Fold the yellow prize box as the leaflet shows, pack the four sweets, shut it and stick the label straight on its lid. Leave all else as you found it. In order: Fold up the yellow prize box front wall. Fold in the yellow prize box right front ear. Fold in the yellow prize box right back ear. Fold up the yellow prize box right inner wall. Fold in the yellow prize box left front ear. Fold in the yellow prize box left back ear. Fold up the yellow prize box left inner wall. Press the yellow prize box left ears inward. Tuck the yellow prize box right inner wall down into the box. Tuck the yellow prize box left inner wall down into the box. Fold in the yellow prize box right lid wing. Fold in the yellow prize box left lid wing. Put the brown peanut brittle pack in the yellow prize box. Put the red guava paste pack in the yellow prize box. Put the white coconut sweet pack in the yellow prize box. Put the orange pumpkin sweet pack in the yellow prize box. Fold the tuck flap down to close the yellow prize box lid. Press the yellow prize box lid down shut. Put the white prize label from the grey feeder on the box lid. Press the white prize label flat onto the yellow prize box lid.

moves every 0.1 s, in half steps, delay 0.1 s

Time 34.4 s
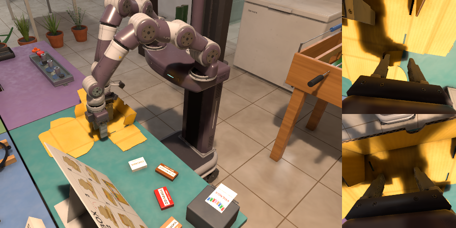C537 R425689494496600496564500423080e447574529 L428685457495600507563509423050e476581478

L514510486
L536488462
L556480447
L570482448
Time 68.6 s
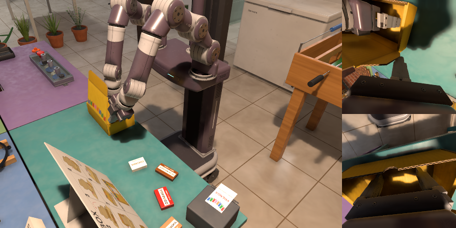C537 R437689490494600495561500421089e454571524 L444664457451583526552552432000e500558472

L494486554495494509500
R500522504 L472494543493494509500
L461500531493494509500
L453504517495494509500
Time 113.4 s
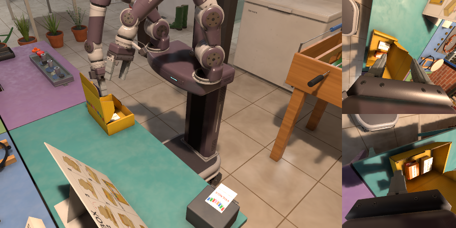C537 R422674512517591461556459428000e437559550 L442626474468591472442458430066e519537500

R503514501 L411480531486522503500
L421486528487522505500
L438490523489520504500
L466494512493514503500
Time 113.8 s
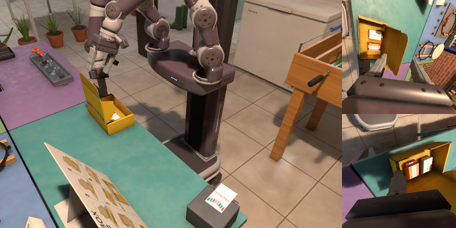C537 R422674512517590461556458428000e436559550 L425622481462587469432451445066e509541502

L488498503
hold
hold
hold
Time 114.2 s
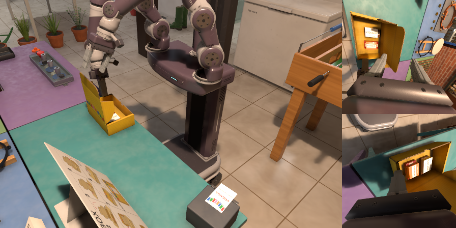C537 R422674512517590461556458428000e436559550 L424622481461587469432450447066e509541502

hold
hold
L497500499
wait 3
L491522493
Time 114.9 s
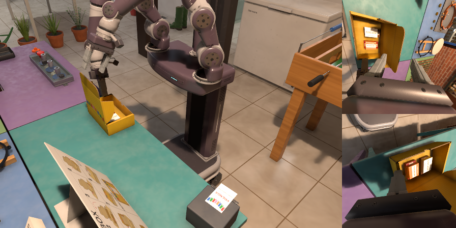C537 R422674512517590461556458428000e436559550 L424623481461587469432450447066e508541502

L479550485
L476570484
L482578488
L491572493
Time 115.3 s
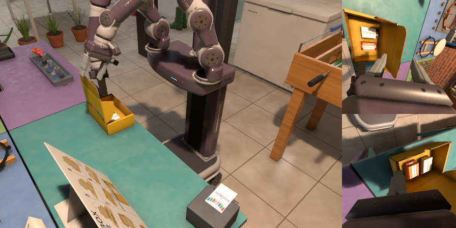C537 R422674512517590461556458428000e436559550 L420634478461587469432450446066e499547500

L496560495497500503479
L499530498490500513500
L503502501483500522460
L503490503478500526464
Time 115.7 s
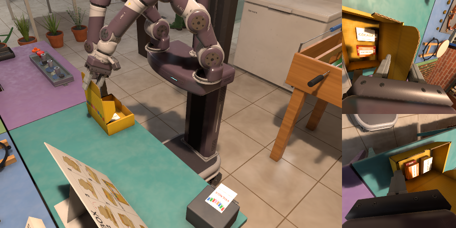C537 R422674512517590461556458428000e436559550 L419643477454581464436442450016e497550501

L500490500479500528500
L496490500486500519500
L496492500495500509534
hold
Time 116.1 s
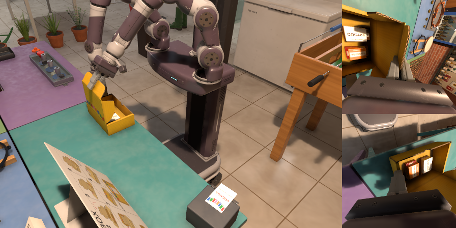C537 R422674513517590461556458428000e436559550 L419643478445571456444430456012e500552503

L502500499
R502512499
L502496499501500497500
L507480501508500488500
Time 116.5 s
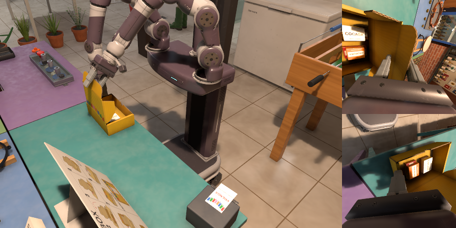C537 R422674513517590461556458428000e436559550 L419642477445571456444430456044e500552503

L511458506516500476500
L513440510521500472500
L513436512522500474460
L511452511519500482460
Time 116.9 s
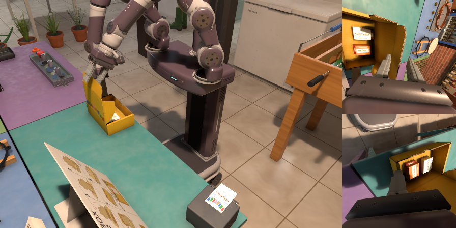C537 R422674513517590461556458428000e436559550 L421633479457583465435444449044e503544502

L506474509513500488468
L501490504
L501496502501500497500
hold
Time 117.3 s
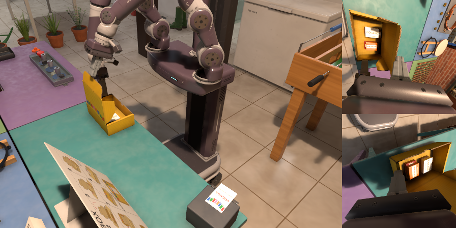C537 R422674513517590461556458428000e436559550 L422628480463588471431453445000e504543501

hold
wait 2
L500510500500502500500
L500518500
L499520498
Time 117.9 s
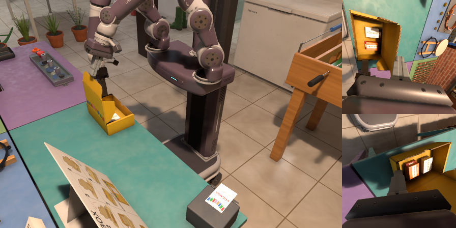C537 R422674513517590461556458428000e436559550 L423629480463588471430453446000e504544501

L499518498
L509518505
L519522514
L528536521
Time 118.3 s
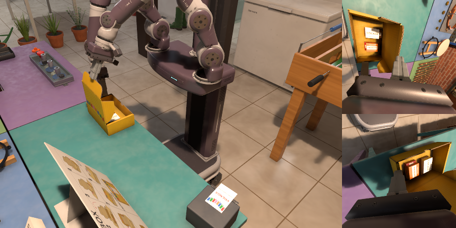C537 R422674513517590461556458428000e436559550 L424632481462588471431452446000e504544501

L534550525
L530562522
R502510499 L520566513
R499498503 L508562503
